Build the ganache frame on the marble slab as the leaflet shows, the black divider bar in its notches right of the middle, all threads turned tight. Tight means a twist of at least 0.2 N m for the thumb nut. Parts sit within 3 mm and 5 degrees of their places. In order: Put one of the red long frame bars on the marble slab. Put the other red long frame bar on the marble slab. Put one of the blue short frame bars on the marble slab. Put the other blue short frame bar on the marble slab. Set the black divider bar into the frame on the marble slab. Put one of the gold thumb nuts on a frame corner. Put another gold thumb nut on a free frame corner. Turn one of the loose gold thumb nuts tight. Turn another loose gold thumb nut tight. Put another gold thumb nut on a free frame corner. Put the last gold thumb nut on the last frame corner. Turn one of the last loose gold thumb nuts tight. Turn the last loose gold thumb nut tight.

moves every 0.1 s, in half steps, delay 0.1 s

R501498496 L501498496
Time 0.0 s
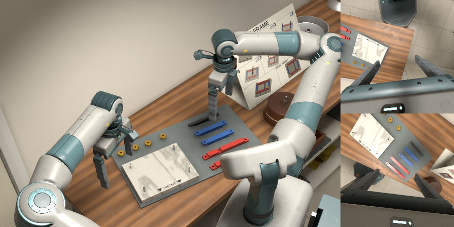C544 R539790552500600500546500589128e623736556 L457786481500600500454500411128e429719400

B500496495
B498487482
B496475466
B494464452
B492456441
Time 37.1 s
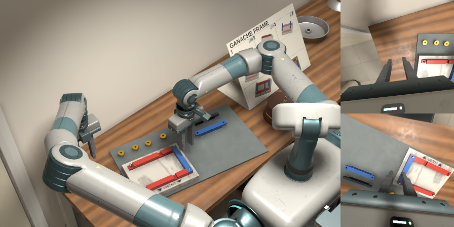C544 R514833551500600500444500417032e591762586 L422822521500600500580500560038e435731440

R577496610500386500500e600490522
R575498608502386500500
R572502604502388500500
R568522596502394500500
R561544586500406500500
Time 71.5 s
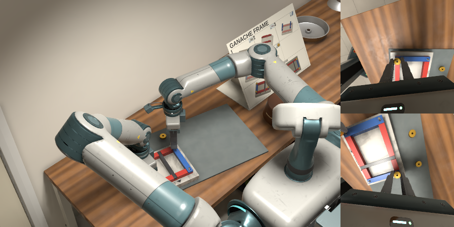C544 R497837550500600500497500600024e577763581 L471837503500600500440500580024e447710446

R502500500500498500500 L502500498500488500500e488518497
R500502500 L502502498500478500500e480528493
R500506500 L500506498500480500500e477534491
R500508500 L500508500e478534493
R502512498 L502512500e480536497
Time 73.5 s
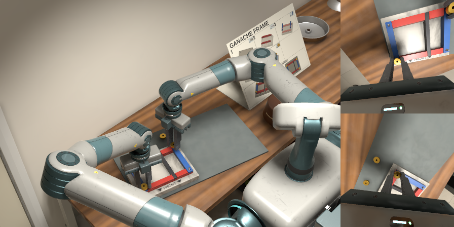C544 R497840551500600500560500420024e577768580 L472840503500600500598500520024e433736437

R500500498500654500500 L500498498500652500500
R502500498500654500500 L500498498500652500500e498510500
R502500498500654500500 L500498498500652500500
R502500498500654502500 L500498498500652500500
R502500498500652500500 L500498498500652500500e498510500
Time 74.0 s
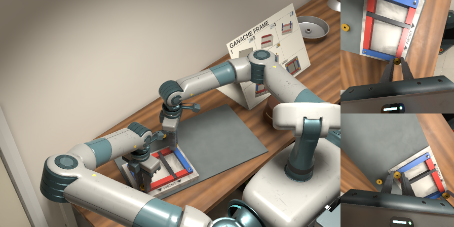C544 R497840551500600500458500409024e577770580 L472840503500600500564500423024e432738436

R502500498500652500500 L500498498500652500500
R502500498500652500500e498510498 L500498498500652500500
R502500498500654500500 L500498498500652500500
R502500498500654500500 L500498498500652500500e500510504
R502500498500654500500 L500498498500652500500
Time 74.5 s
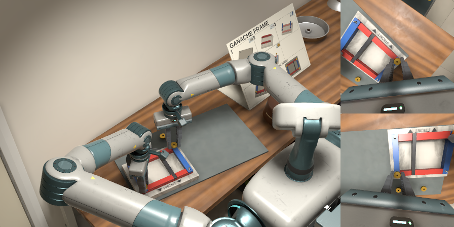C544 R497840551500600500400500494024e577772580 L472840503500600500463500407024e431740435

R502500498500652500500 L500498498500652500500
R502500498500644500500 L500498498500652502500e500506504
R502500498500604500500 L500498498500652502500
R502500498500558500500 L500498498500644502500
L500498498500604500500
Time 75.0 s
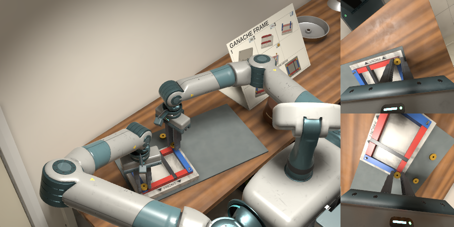C544 R497840551500600500431500573024e577775580 L472840503500600500400500496024e431741435

L500498498500558500500
hold
hold
hold
hold
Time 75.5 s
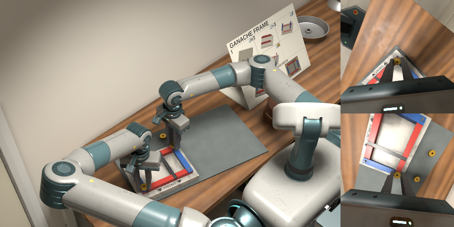C544 R497840551500600500432500574024e577775580 L472840503500600500401500513024e431742435

R502500498500500500511 L500498498500500502511
hold
hold
hold
hold
hold
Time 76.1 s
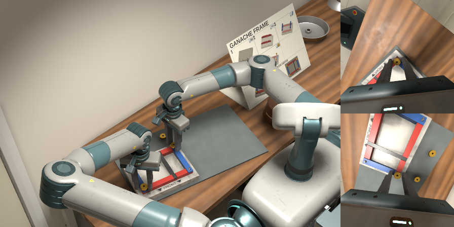C544 R497840551500600500432500574035e577775580 L471840503500600500401500513035e431742435

L502498500500474500500e502496504
L502498500500430500500
L502498500500388500500e502492504
L502498500500364500500
R502498500500476502500 L502498498500356500500
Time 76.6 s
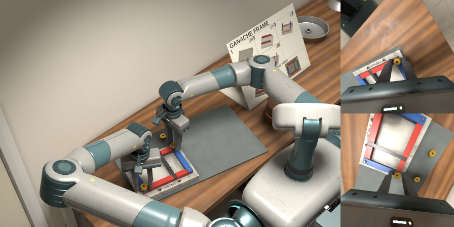C544 R497840551500600500432500573035e577775580 L471840503500600500411500454035e431740435

R502500500500430500500 L502500498500354500500e502496504
R502498500500388500500 L502500498500356500500
R500498498500362500500 L502498500500356500500
R500498498500354500500 L502498500500356500500e502494504
R500498498500350500500 L502498498500358500500
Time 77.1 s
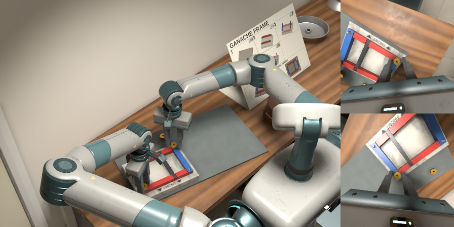C544 R497840551500600500400500501035e577774580 L471840503500600500493500400035e432739436

R502496500500350500500 L502498498500358500500
R502498500500350502500e500484502 L502498498500358500500e502494504
R502498500500350502500 L502498500500356500500
R502498498500348502500 L502498500500356502500
R502498498500348500500 L502498498500358502500e504492508
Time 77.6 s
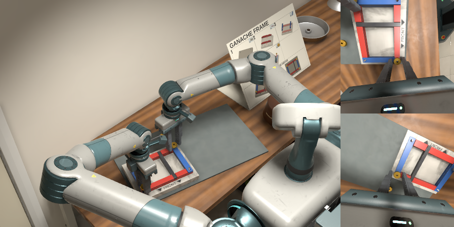C544 R497840551500600500451500413035e577770580 L471840503500600500581500441035e432738436

R502498498500348500500 L502498498500358502500
R502498498500350500500 L502498498500358500500
R502498498500350500500 L502500500502358500500e504492506
R502498500500350500500 L502500500500358500500
R502498500500350500500 L502498500500358500500
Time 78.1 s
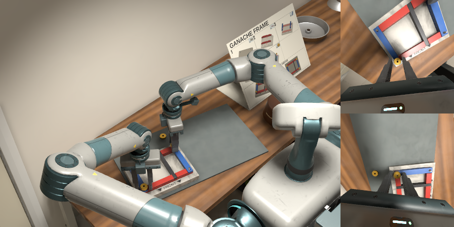C544 R497840551500600500543500410035e577769580 L471840503500600500596500527035e433736437

R502498500500350500500 L502498500500356500500
R502498500500348500500 L502498500500356502500e504490508
R502498498500348500500 L502498498500356502500
R502498498500348500500 L502498498500358502500e507486510
R502498498500350500500 L502498498500358500500
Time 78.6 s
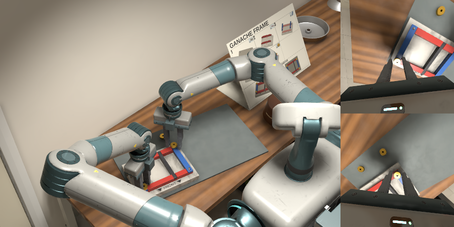C544 R497840551500600500600500494035e577767581 L471840503500600500528500596035e434733438

R502498500500350500500 L502498498500358500500e506488508
R502498500500350500500 L502498500500358500500
R502498500500350500500 L502498498500378500500
R502498498500350500500 L502498498500420500500
R502498498500366500500e496492498 L502498498500460500484
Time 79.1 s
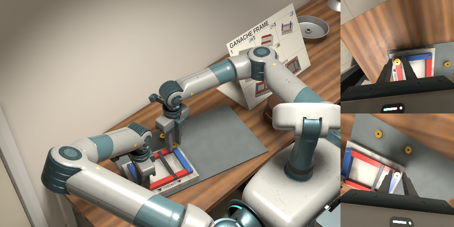C544 R497840551500600500554500584035e577766581 L471840503500600500443500582035e434731438

R502498498500410500500
hold
hold
R500498500500494500484
L502500500500500500493
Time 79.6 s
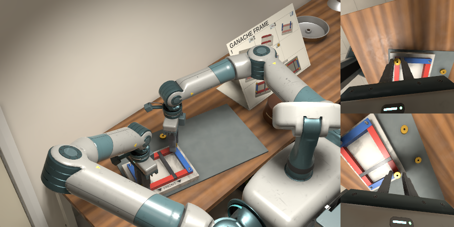C544 R497840551500600500517500599025e577765581 L471840503500600500438500578025e434731438

L502500500500500500504
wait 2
R502498498500500502493
R502498498502500502504
hold
R502498498500500500500
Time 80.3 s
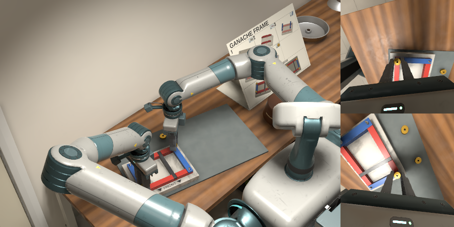C544 R497840551500600500516500599025e577765581 L471840503500600500438500578025e435731438

hold
hold
hold
R502498498500548500500
R502498498500596500500 L502500500500504500500
R502498498500632500500 L502500500500542500500e483550487
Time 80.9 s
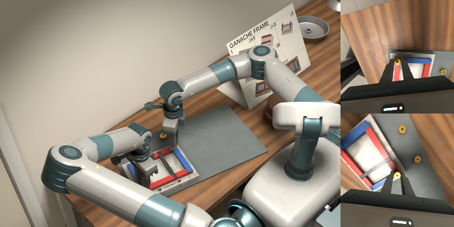C544 R497840551500600500546500589025e577765581 L471840503500600500439500579025e435731438

R502498498500644500500 L502500500500588500500e477566479
R502498498500648500500 L502500500500626500500
R502498498500650500500e496502498 L502500500500644500500
R502498498500650500500 L502500500500650500500
R502498498500652500500 L502500498500652498500
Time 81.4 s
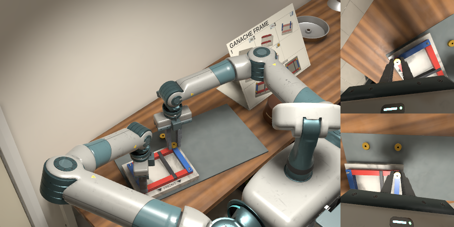C544 R497840551500600500600500505025e577766581 L471840503499600500523500597025e432739436

R502498498500652500500 L502500498500652498500e496514496
R502498498500652500500 L502500498500650500500
R502498498500650500500 L502500498500650500500
R502498498500650500500 L502500498500650500500e498508500
R502498498500650502500 L502500498500652500500
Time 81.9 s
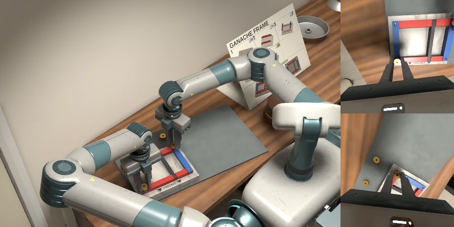C544 R497840551500600500561500421025e577768580 L471840503500600500593500537025e431742435

R502498498500652502500 L502500498500652500500
R502498498500652502500 L500500498500652500500e498506498
R502498498500652500500 L500500496500650500500
R502498498500650500500 L500500496500650500500
R502498498500650500500 L500500496500650500500e500506502
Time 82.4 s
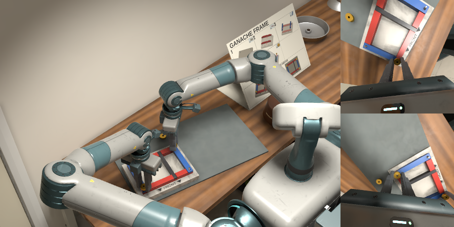C544 R497840551500600500460500408025e577771580 L472840503500600500577500436025e431743435

R502498498500650500500 L500500498500650500500
R502498498500652500500e498508498 L500500498500650500500
R502498498500652500500 L500500498500652500500
R502498498500652500500 L498500498500652500500
R502498498500650500500 L498500498500652502500e500506504
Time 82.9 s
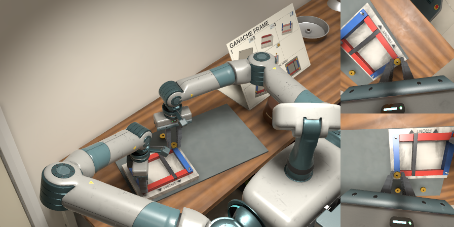C544 R497840551500600500400500501025e577773580 L472840503501600500471500404025e430744434

R502498498500650500500 L498500498500650502500
R502498498500648500500 L498500498500650502500
R502498498500612500500 L500500500500650500500e500506504
R502498498500566500510 L500500500500650500500
L500500500500616500500
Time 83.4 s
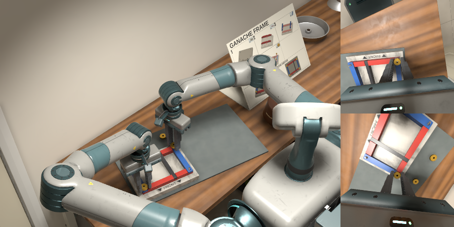C544 R497840551500600500429500571035e577775580 L472840503500600500405500469025e430745434

L500500500502570500510
hold
hold
L502498500500504502500
R502498500
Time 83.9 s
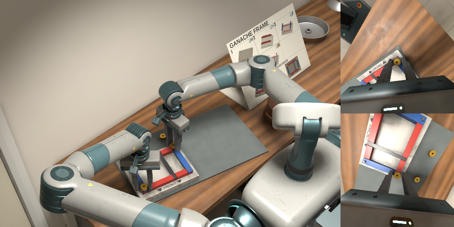C544 R497840551500600500432500574035e577775580 L471840503500600500400500499035e430745434

hold
L502498498500500500500
hold
hold
L502498500500452500500e502498506
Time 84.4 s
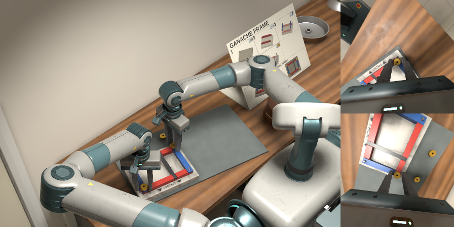C544 R497840551500600500432500574035e577775580 L471840503500600500400500498035e430745434

R502498498500496502500 L502498500500404500500
R502498498500458502500 L502498500500368500500e502494504
R502498500500412500500 L502498498500356500500
R502498500500376500500 L502498498500352500500
R502498498500358500500 L502498498500350500500e502496504
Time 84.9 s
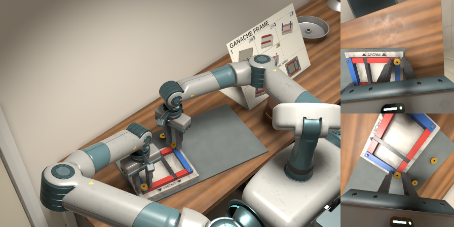C544 R497840551500600500410500543035e577774580 L471840503500600500432500426035e430744434

R502498498500352500500 L502498498500350500500
R502498498500350500500e496482500 L502496500500350500500
R502498500500350500500 L502496500500350500500
R502498500500350502500 L502498500500350500500
R500498500500348502500 L502498498500348500500e502498504
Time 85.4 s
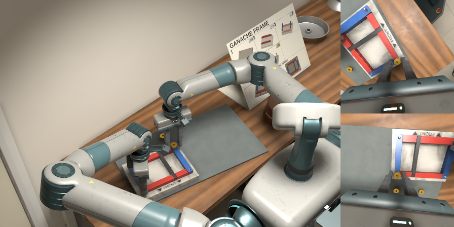C544 R497841551500600500424500435035e577771580 L471840503500600500541500409035e430743435

R502498500500348500500 L502498498500348500500
R502496498500348500500 L502498500500350502500
R502496498500350500500 L502498500500350502500e502496506
R502496498500350500500 L502498500500350500500
R502498498500350500500 L502498498500350500500e502494504
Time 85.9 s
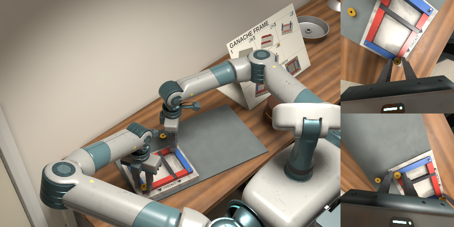C544 R497840551500600500510500401035e577769580 L471840503500600500598500482035e431742435

R502498498500350500500 L502498498500350500500
R502498498500348500500 L502498498500350502500
R502498500500348500500 L502498500500348502500e502496506
R502498500500348500500 L502498500500348502500
R502498500500350500500 L502498500500350500500e502492504
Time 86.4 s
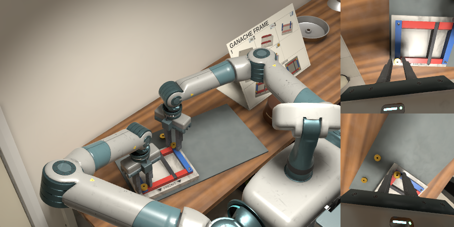C544 R497840551500600500596500471035e577768580 L471840503500600500555500584035e431741435

R502498500500350500500 L502498500500350500500
R502498500500350500500 L500498498500350500500
R502498500500350500500 L502498498500350500500e502494504
R502498498500350500500 L502498498500352500500
R502498498500348500500 L502498500500388500500
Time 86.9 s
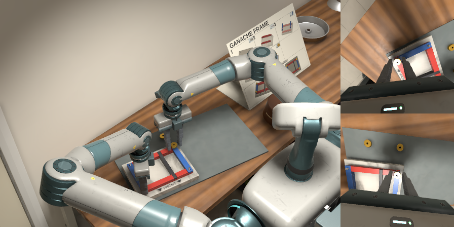C544 R497840551500600500572500570035e577766581 L471840503500600500455500589035e431739435

R502498498500350500500 L502498500500434500485
R502498498500382500500
R502498500500430500500
hold
R500498500500490500484
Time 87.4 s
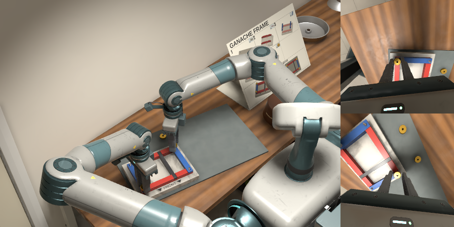C544 R497840551500600500518500598035e577766581 L471840503500600500439500579025e432739436

L502498498500500502493
L502498498500500502504
hold
R502498498500500500493
R502498498500500500504
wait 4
R502498498500548500500e496498498
